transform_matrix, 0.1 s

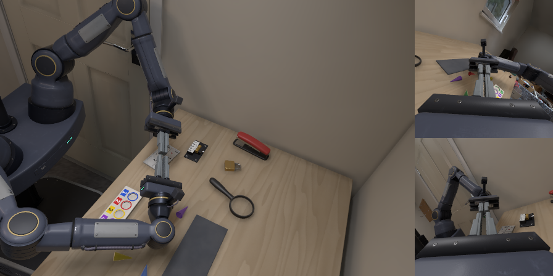R 555 7 152, -36 91 18, 81 41 -41, 9. L 542 39 157, 38 -91 -15, -82 -41 41, 2. Camera 780 -573 880, -12 70 -70, 95 30 13
right matrix: 0.453 0.814 -0.365 0.555 0.000 0.409 0.912 0.007 0.892 -0.413 0.185 0.152; gripper: 0.009
left matrix: 0.436 -0.816 0.380 0.542 0.038 -0.405 -0.913 0.039 0.899 0.413 -0.146 0.157; gripper: 0.002

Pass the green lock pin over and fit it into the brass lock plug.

right matrix: 0.436 0.837 -0.330 0.564 0.025 0.356 0.934 -0.006 0.899 -0.416 0.135 0.149
left matrix: 0.451 -0.803 0.390 0.544 -0.011 -0.442 -0.897 0.058 0.893 0.400 -0.208 0.153; gripper: 0.004
